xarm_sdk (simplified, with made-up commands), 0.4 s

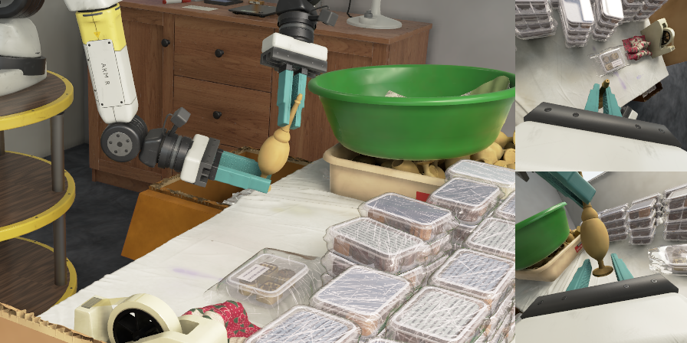R 762 81 836, 88 42 -23, 41 -91 -11, 45. L 803 86 952, 23 -49 -84, -60 -75 28, 11. Camera 1452 -1201 1352, -45 83 -33, 87 50 5
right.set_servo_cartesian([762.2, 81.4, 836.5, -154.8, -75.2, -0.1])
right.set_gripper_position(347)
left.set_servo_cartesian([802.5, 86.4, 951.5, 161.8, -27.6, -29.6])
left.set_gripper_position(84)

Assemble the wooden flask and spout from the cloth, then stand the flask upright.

right.set_servo_cartesian([724.8, 63.9, 847.2, -155.0, -75.1, 0.1])
right.set_gripper_position(540)
left.set_servo_cartesian([802.3, 86.5, 951.6, 161.8, -27.6, -29.6])
left.set_gripper_position(43)
